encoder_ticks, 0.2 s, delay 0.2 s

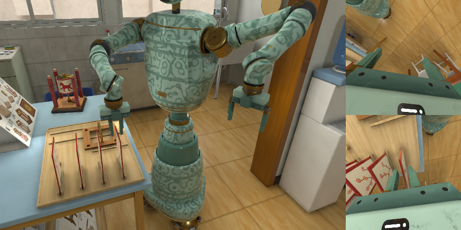R joints 86 -5 -98 61 -123 95 158, 493 64 193, 1 -1 -100, -88 48 -1, 26. L joints 39 122 -56 130 121 -71 33, 239 485 290, 1 -1 -100, -1 100 -1, 110. Torso joints 385. Base. Camera 971 748 717, -68 -56 -48, -64 77 2
3032,1989,929,2745,646,3130,3840,26,2488,3435,1412,3524,3424,1245,2429,110,385,0,0,2048

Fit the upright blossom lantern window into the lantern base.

3026,1991,928,2749,641,3123,3847,26,2488,3435,1412,3524,3424,1245,2429,110,385,0,0,2048
